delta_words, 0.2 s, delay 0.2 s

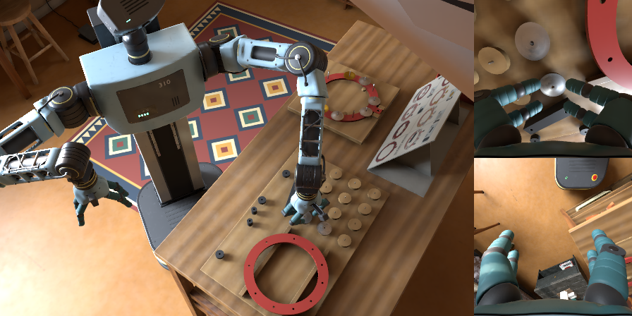R -439 1033 596, 0 100 0, 92 0 39, 112, tips 19 -66 131, 19 66 131, -19 66 131, -19 -66 131. L 118 1219 650, 1 100 0, -86 1 -52, 30, tips 19 23 109, 19 -23 109, -19 -23 109, -19 23 109. Base. Camera 1248, -6 81 58, 100 7 0

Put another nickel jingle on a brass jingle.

R right 0t500500500r500500500 L down 18 away 1 tipaway 0 open 1t500499499i500500500m500500500r500500500
